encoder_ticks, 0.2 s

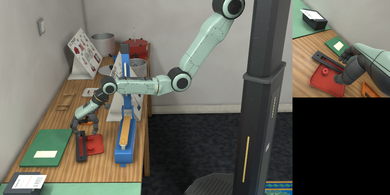R joints -51 30 71 -5 -62 7, 534 553 87, 1 2 -100, 72 70 2, 56, tips 20 19 149, 31 94 150, 9 94 150, -13 48 79. Torso joints 691. Base. Camera -492 1414 941, 54 -71 -46, -81 -59 -4
1469,2388,2851,1991,1343,2132,56,20,19,149,31,94,150,9,94,150,-13,48,79,691,0,0,2048

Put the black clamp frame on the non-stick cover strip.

1481,2440,2728,2014,1421,2098,56,20,19,149,31,94,150,9,94,150,-13,48,79,691,0,0,2048
